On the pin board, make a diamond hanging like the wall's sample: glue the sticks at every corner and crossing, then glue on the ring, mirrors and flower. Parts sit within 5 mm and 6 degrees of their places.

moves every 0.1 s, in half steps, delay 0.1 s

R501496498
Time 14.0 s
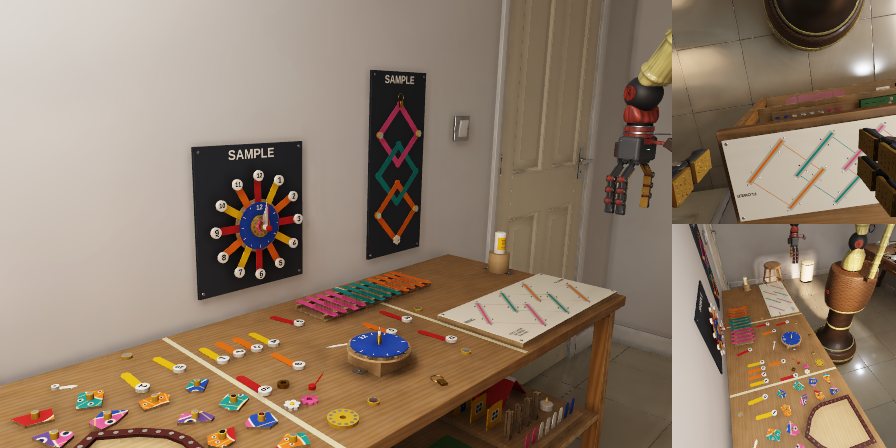C512 R680566596500600499420500440132e700426522

B502502500
R501498498 B508506500
B516513501
B524519501
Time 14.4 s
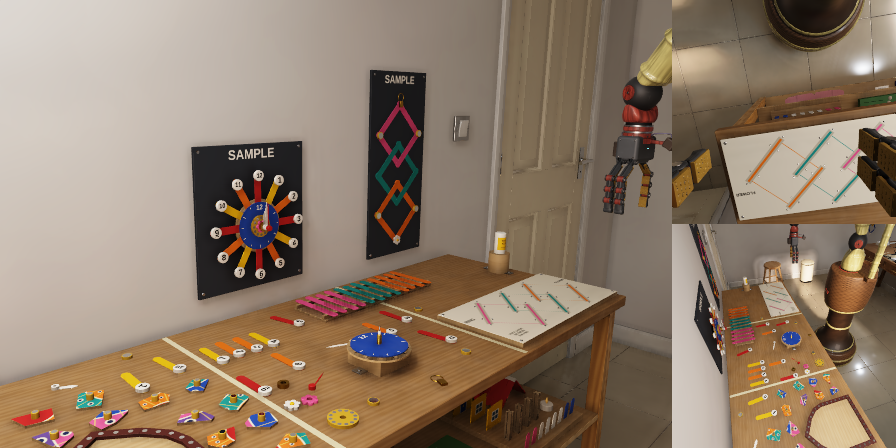C512 R679566597500600499420499440132e699426522

B531525502
B536529502
B540532502
B541533502
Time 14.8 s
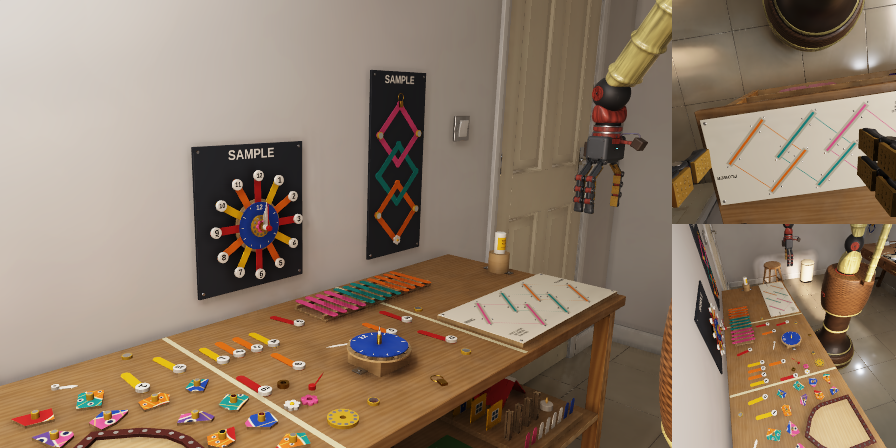C512 R661566601500600499420500440132e684426526

B542534502
B540532502
B537529502
B531525502
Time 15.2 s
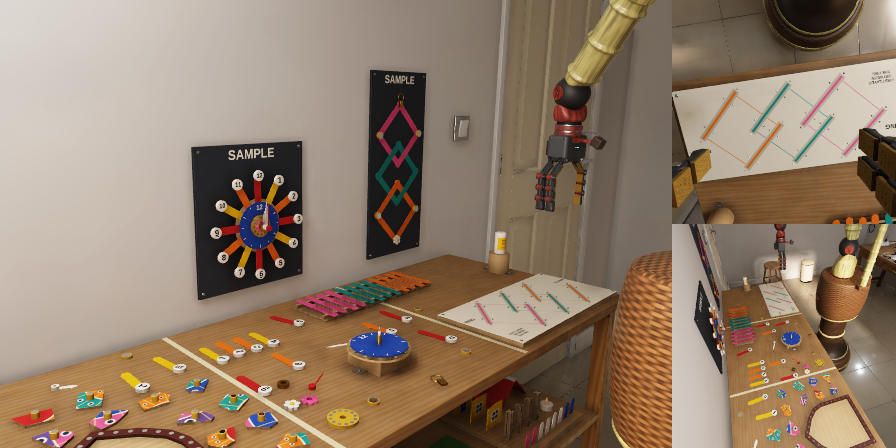C512 R640566606500600499421500439132e663426531

B525520502
B517514501
B509507500
hold
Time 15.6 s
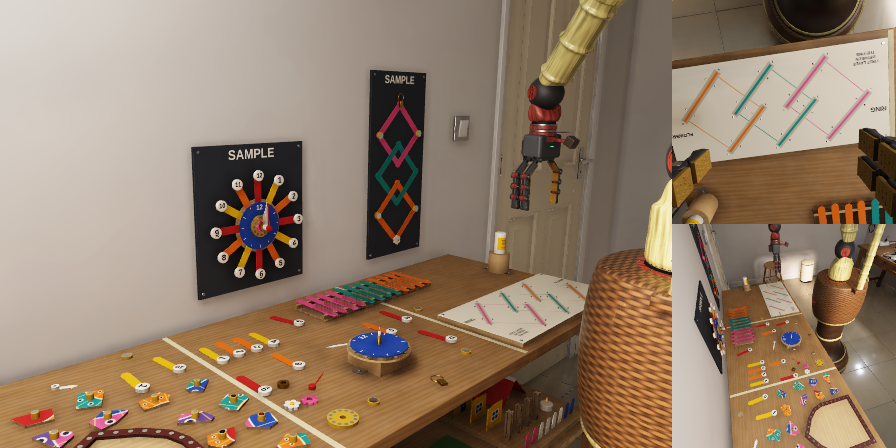C512 R627566608500600499421500439132e649425533

hold
hold
hold
hold
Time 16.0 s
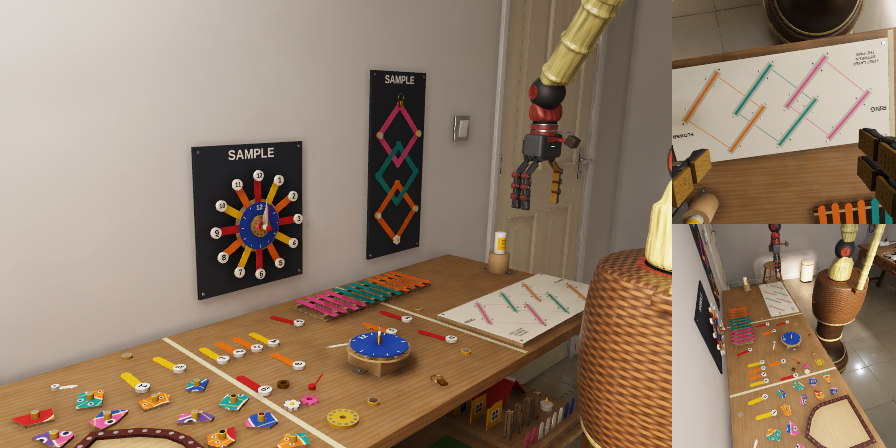C512 R628566608500600499421499439132e649426534

hold
hold
hold
R493480496
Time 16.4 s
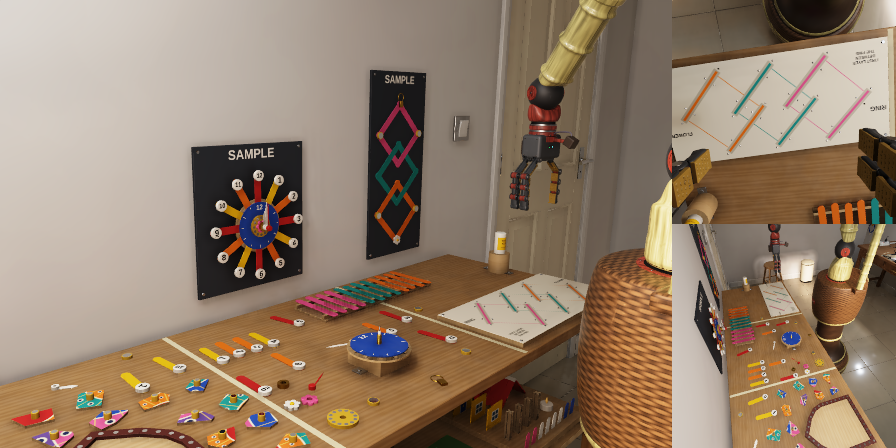C512 R628566608500600499421500439132e649426534

R478468495500500500460
R439468492500498500460
R403482487500498500460
R379492486500498500500
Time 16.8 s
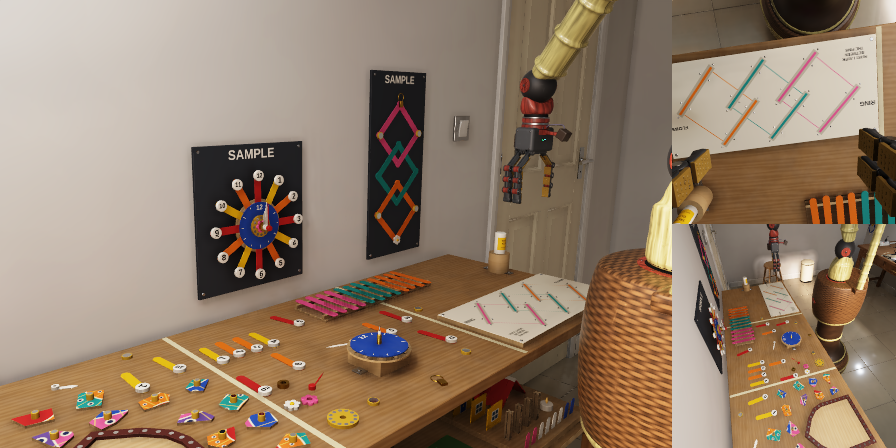C512 R620562607500600499421500438132e648425532

R374496483499496502500
R372496482501496503460
R374496483501496503460
R374496483501498503460
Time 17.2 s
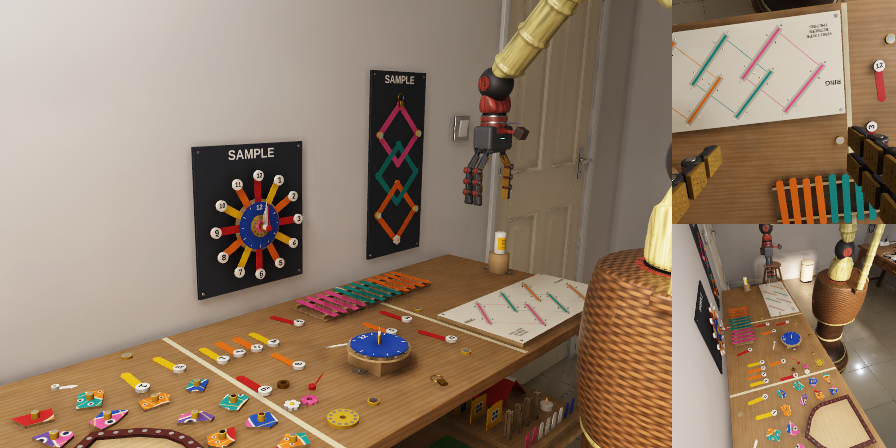C512 R591561604501600500423501437109e635427534

R376498484498498504460
R375498486498496504460
R375498486499496502460
R373498485501498503460
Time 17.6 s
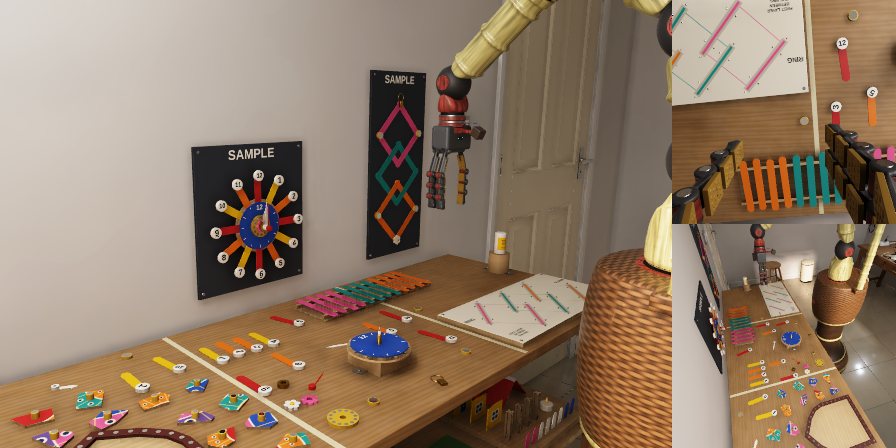C512 R568561602501600499424500435076e626431536

R374498483501498503460
R375496486501496503460
R377496487
R377496487
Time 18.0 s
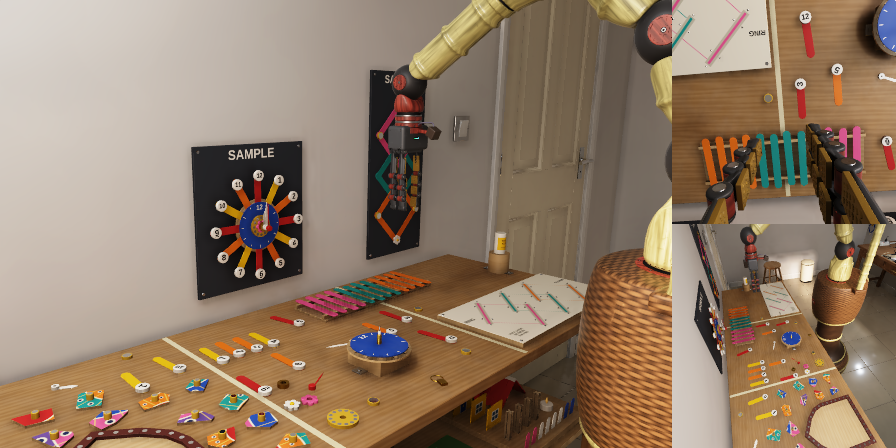C512 R539561599501600500425501434035e608439539

R377498487500498504500
R375498486500496504500
R377498487501496503500
R379502486
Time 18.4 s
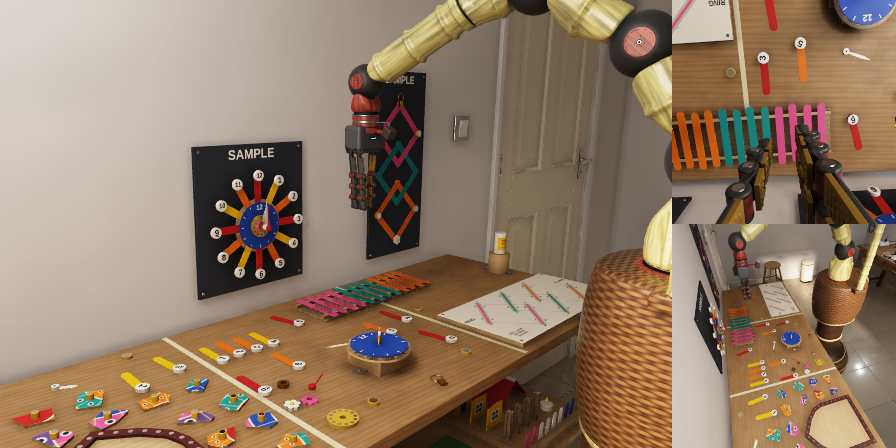C512 R516561596501600500426500432023e597447541

R388512486501498503500
R413530490
R443548493499498502500
R474564498
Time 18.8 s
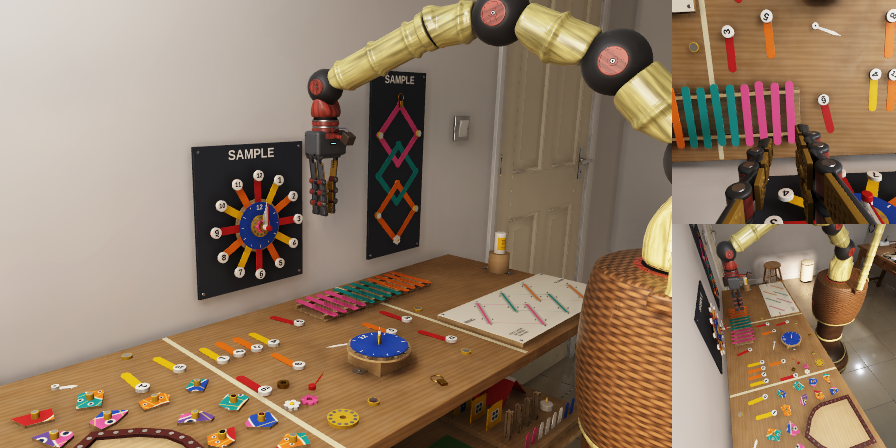C512 R495566594501600500427501432023e582461542

R491570500
R502572501
R504572500
R504572500
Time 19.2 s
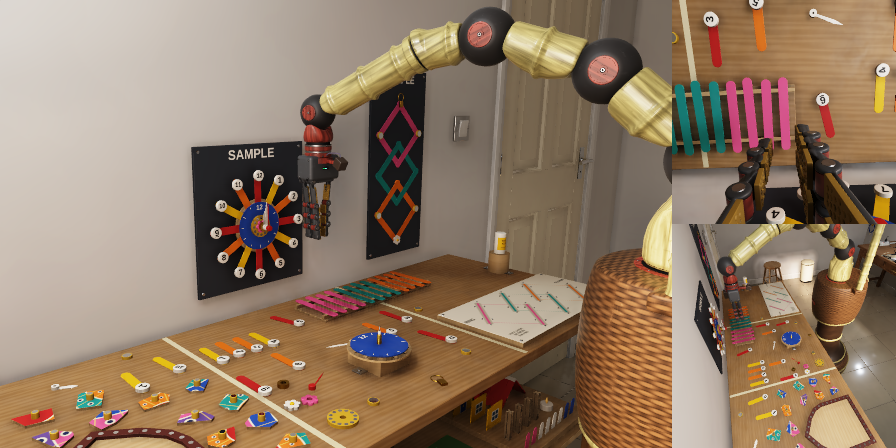C512 R492582594501600500427500431023e576472544

R504574500
R503572499
R503572499
R505572498
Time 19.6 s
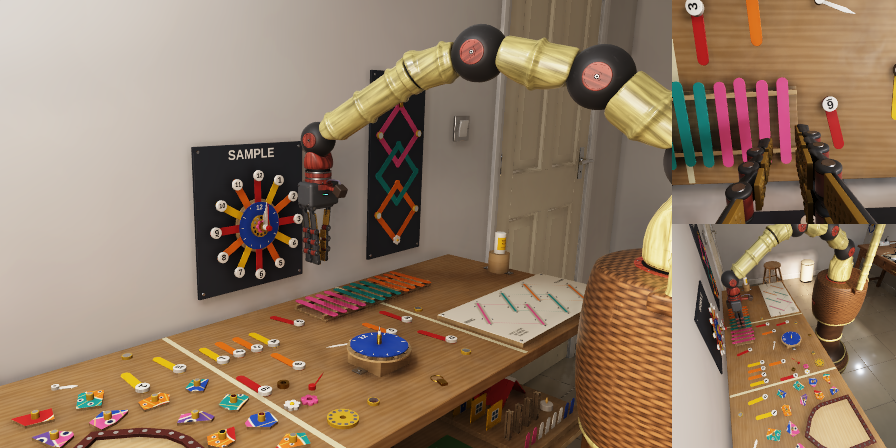C512 R492598594501600500427500431023e573480546

R504572500
R503570499
R503570499
R503562499
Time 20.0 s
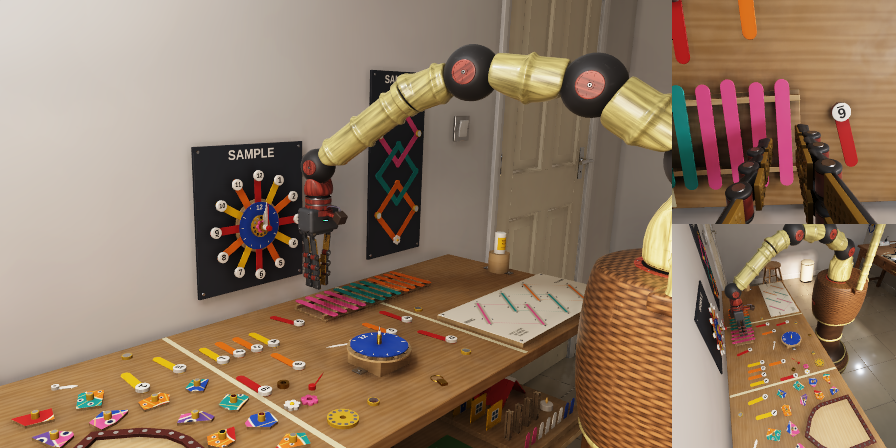C512 R492613594501600500427500431023e570489548

R504550500
R503526499
R503506499
hold
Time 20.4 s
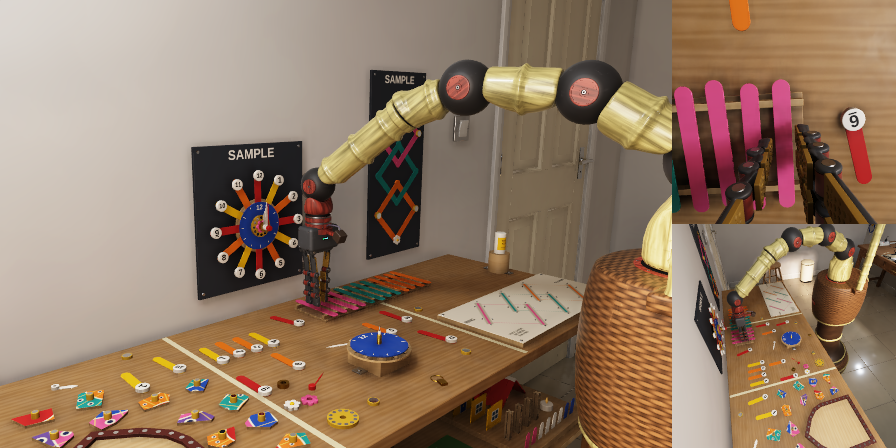C512 R492621594501600500427500431023e569494549

hold
hold
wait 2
R505492498
hold
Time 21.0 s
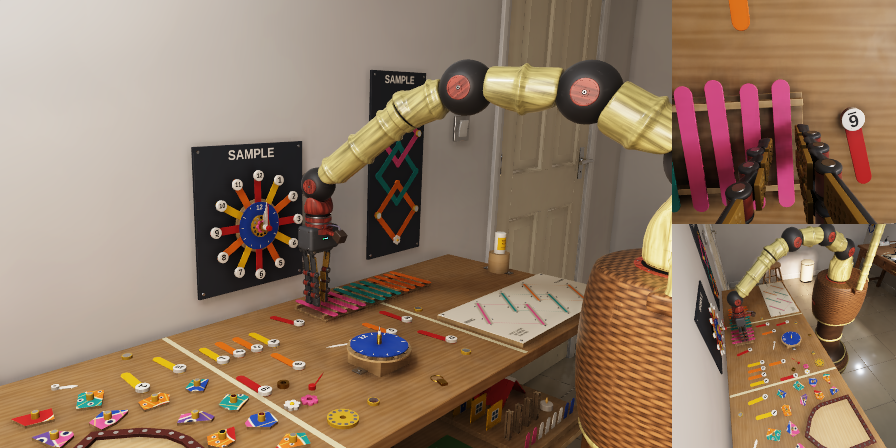C512 R492621594500600500427500431023e569494549

hold
hold
hold
R503508499502498501500
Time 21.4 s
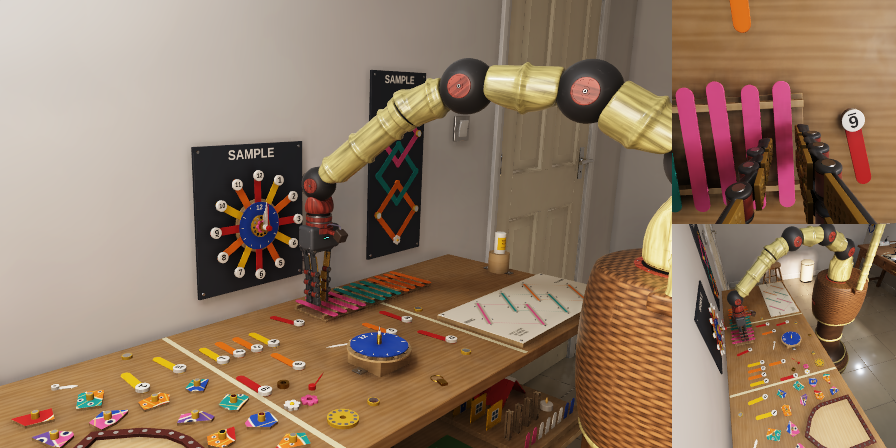C512 R493620594500600500427500431023e569493549

R504522500
R504526500500498500500
R502518501
hold
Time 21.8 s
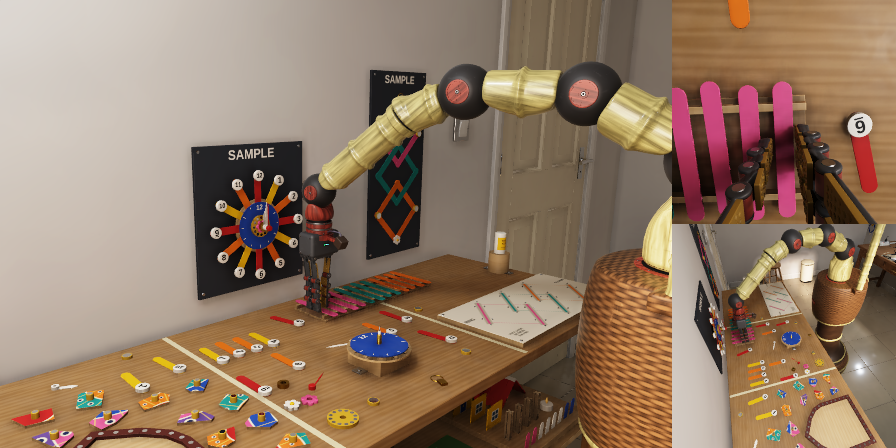C512 R493625594501600500428500430023e568496549

hold
hold
R504496500500500500493
hold
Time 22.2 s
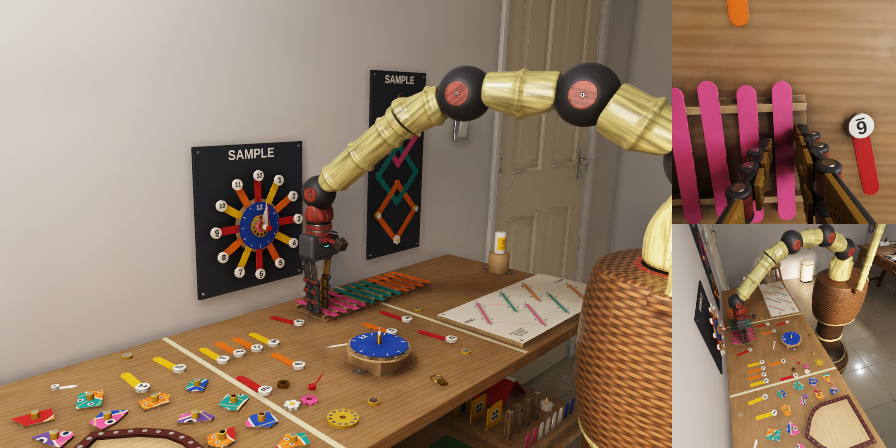C512 R493626594500600500428500430023e568497549

R503496499
hold
hold
hold
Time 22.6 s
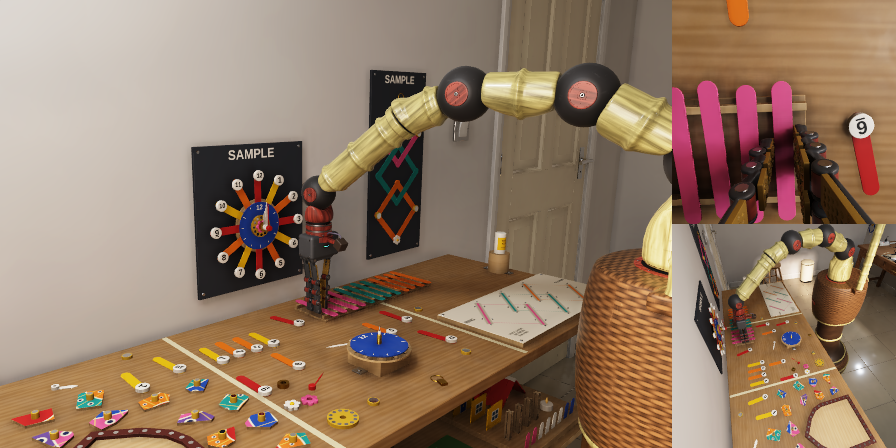C512 R493626594501600500428500430018e568497549

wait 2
R504478500
R514460498499502502500
R548456498501512503500
R590470494500522500500
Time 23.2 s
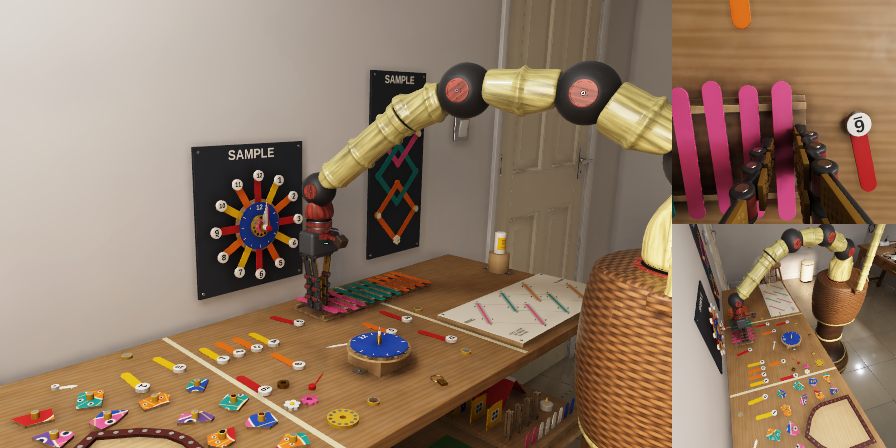C512 R493622594500600500428500431018e569494549

R617484494500528500500
R623490495498530499500
R624496493498532499500
R622498494499532497500
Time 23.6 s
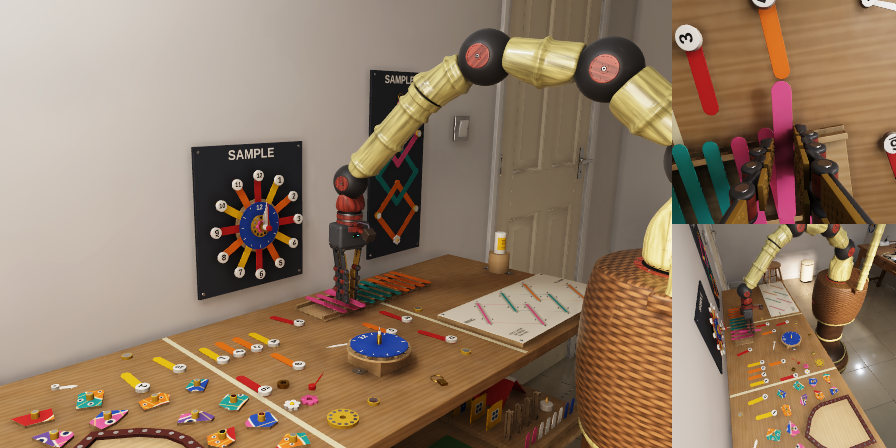C512 R514619593499600500417500445018e579478549

R623498492501532498500
R624498493501532498500
R624496493498530499500
R624496493498530499500
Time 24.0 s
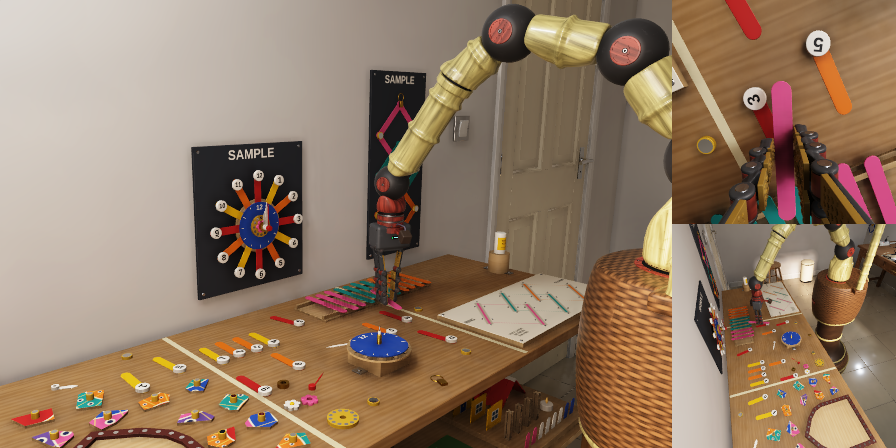C512 R541619591500600501405500467018e593465550

R623496495498530499500
R624498493501532498500
R622498494501532498500
R618500492499530497500
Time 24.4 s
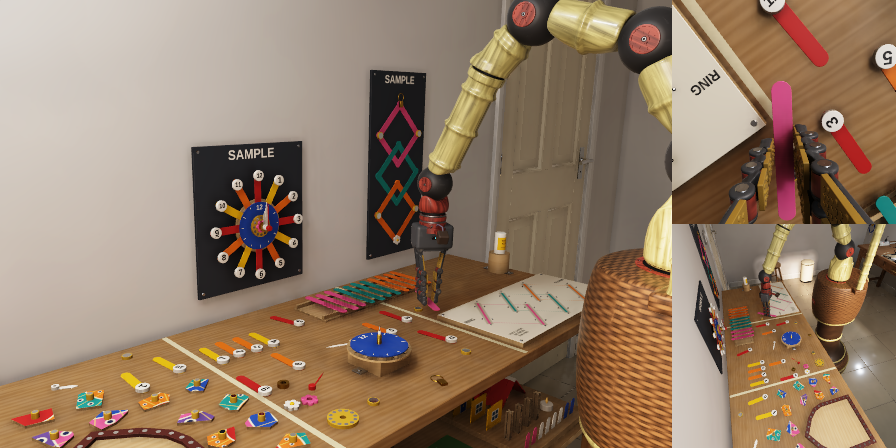C512 R566619590499600501401499489018e605458552

R601502495499522497500
R583508495499514497500
R562512498
R549516496
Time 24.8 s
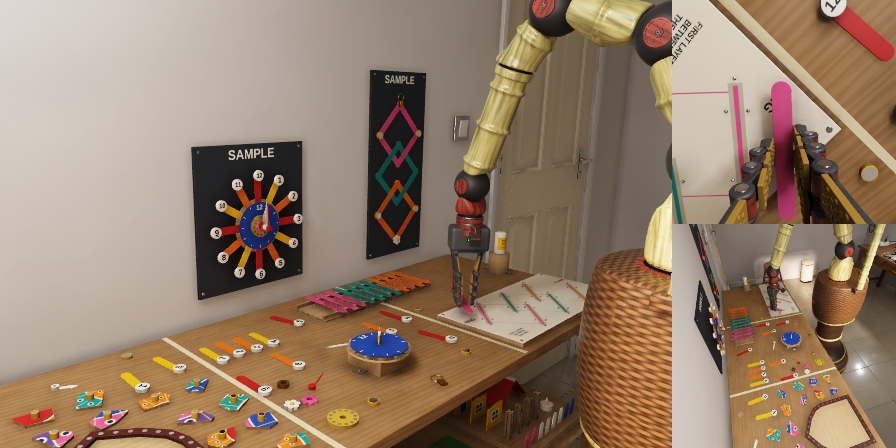C512 R584620589500600500400500502018e612455554

R529508501
R512500499500500500500
hold
hold
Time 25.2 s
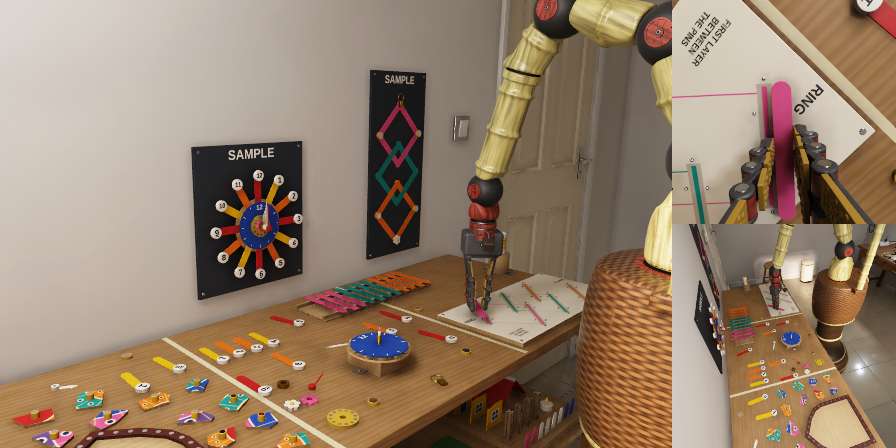C512 R590622589500600500400500503018e615456555

hold
R517504502
R530512502
R531516500
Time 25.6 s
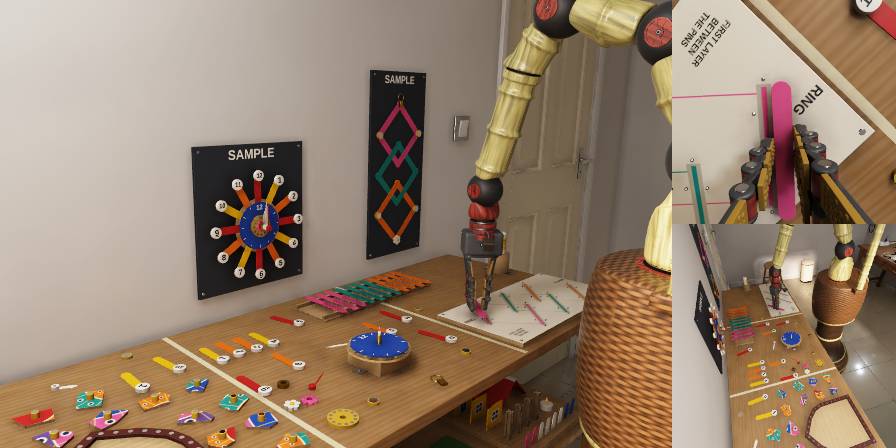C512 R591622589500600500400500503018e615456556

R518514500500500500504
R507508499
hold
hold
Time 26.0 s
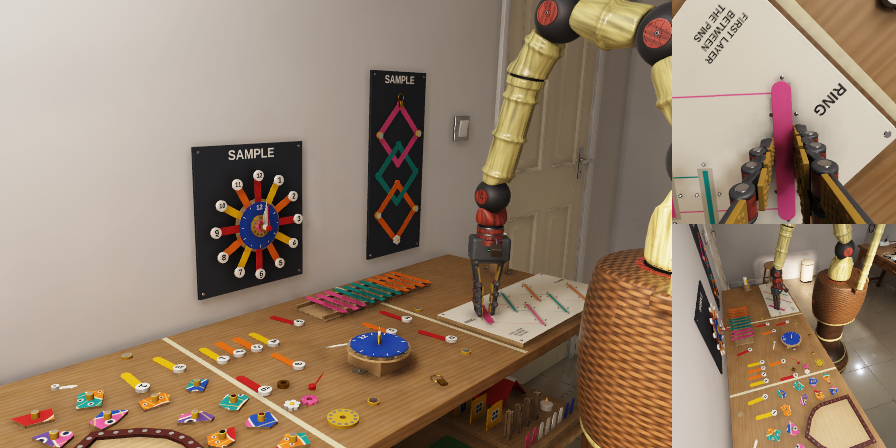C512 R595625589500600500400500503019e616458558

hold
hold
R496480500
R484460501502498501500
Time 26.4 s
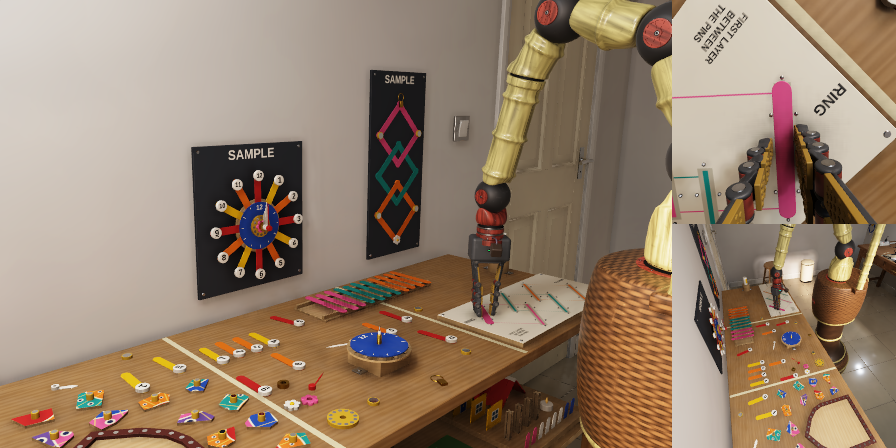C512 R595625589500600500400500503022e616458558

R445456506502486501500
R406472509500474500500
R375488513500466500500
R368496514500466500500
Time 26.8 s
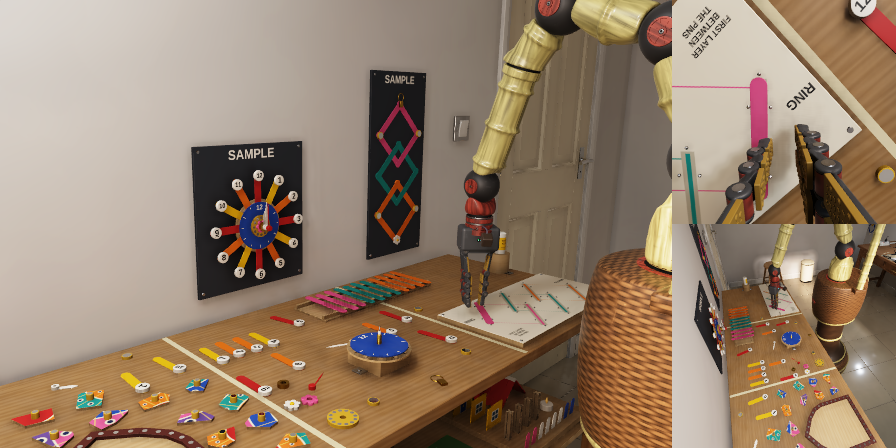C512 R585619590500600501400500494022e613455554

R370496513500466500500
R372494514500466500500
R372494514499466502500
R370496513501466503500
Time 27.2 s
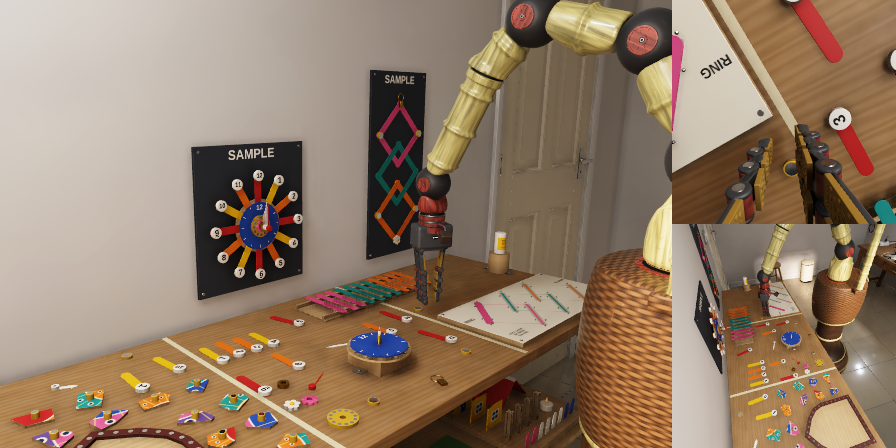C512 R554619594501600501405502467022e596464552

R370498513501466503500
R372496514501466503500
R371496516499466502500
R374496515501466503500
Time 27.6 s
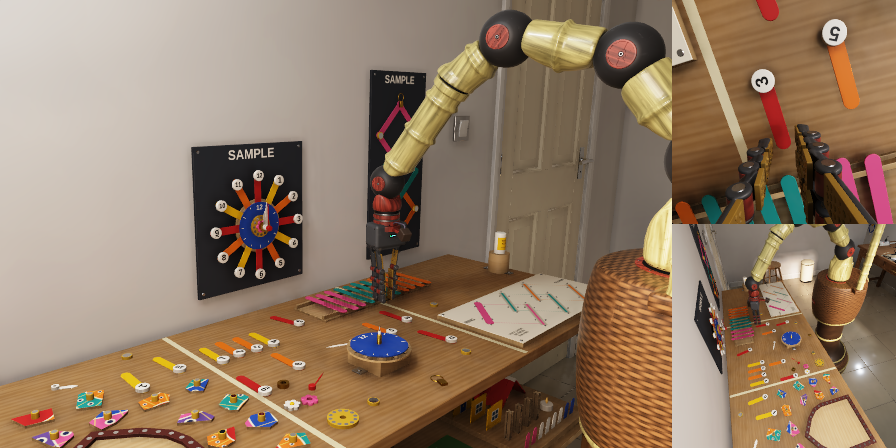C512 R531619596501600501414501448022e587472552

R391498512501472503500
R410500510501480503500
R430504510
R447506507501496503500
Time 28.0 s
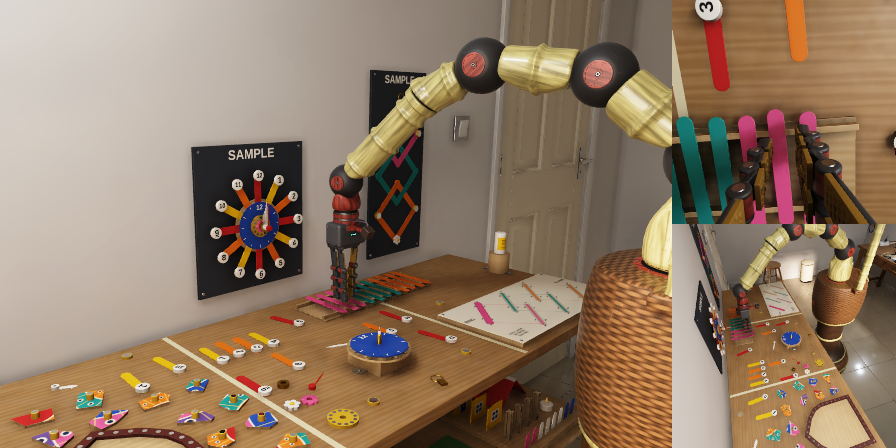C512 R507619599501600500426501432022e576485551

R471504503
hold
hold
hold
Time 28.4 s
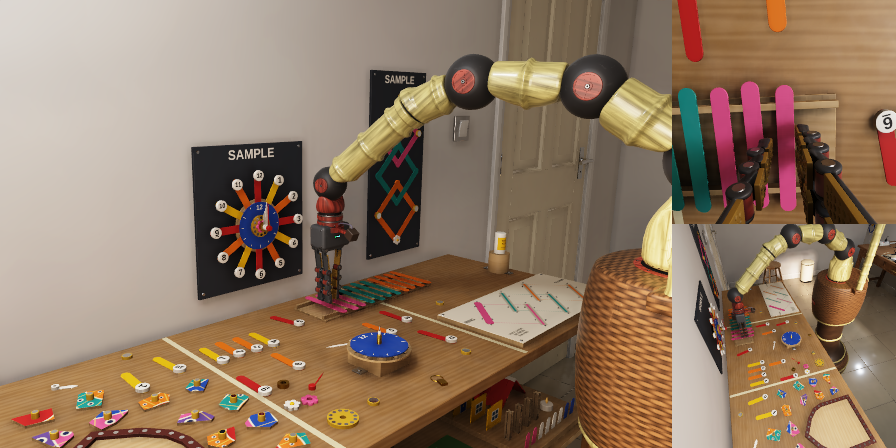C512 R499621600501600501428501431022e573491552

hold
R497510501
R494522504500502500500
R496524503
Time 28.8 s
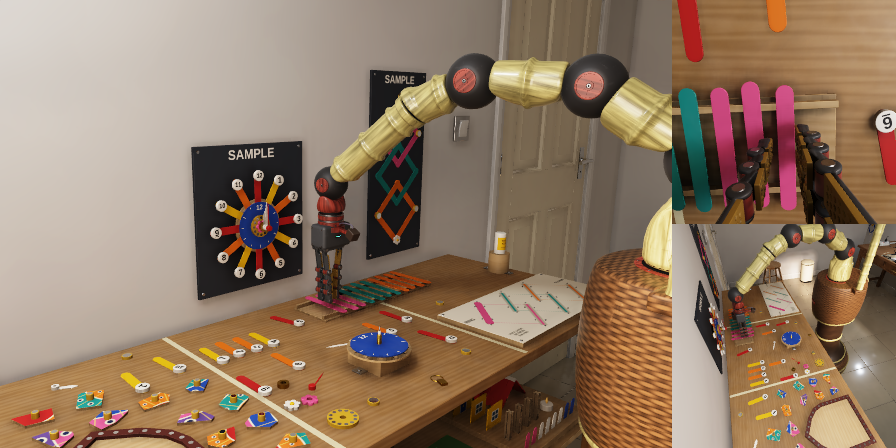C512 R499621600500600501428501431022e572491552

R499516502
hold
hold
hold
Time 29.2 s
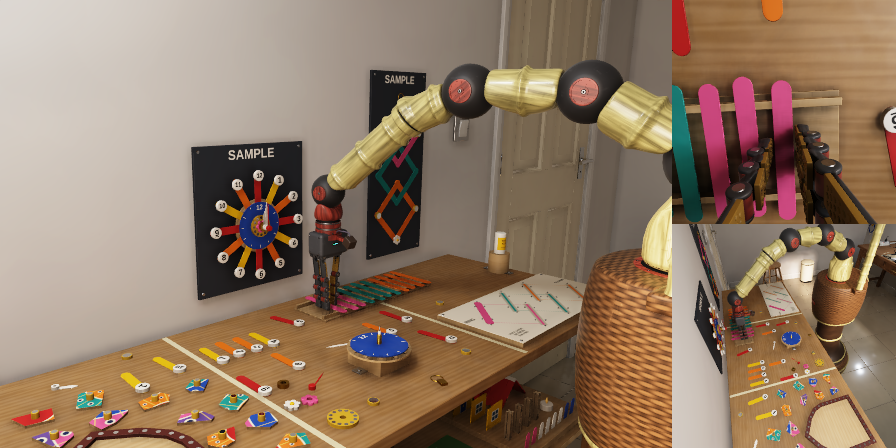C512 R498626601501600501427501432022e571496552

R503498499500500500494
R503498499
hold
hold
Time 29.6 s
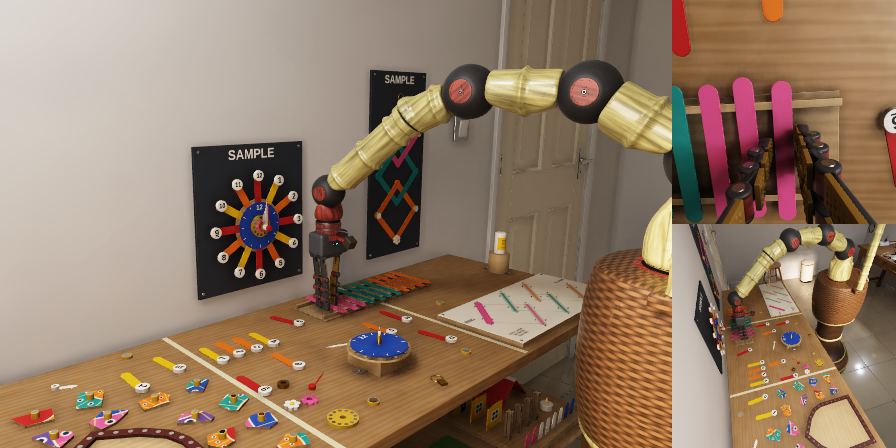C512 R498626601501600501427501432022e571496552

hold
hold
hold
R503496499499500502497
hold
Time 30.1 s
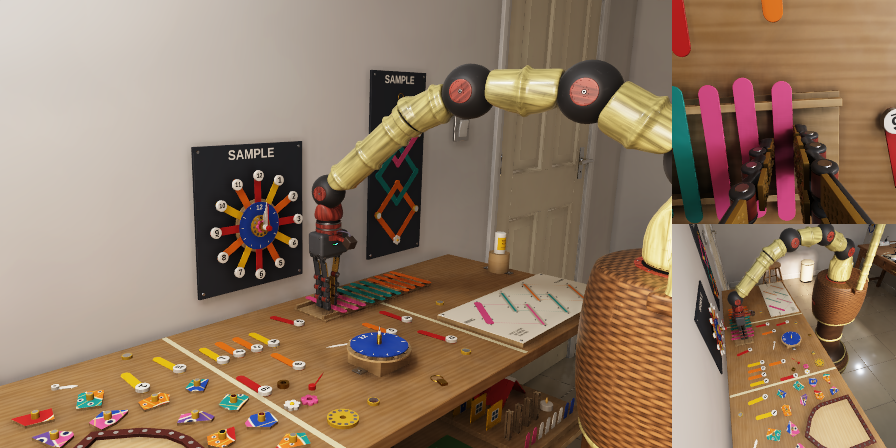C512 R498626600500600501427501432018e571496552

hold
R507476499
R514460498500502500500
R549454496502508501500
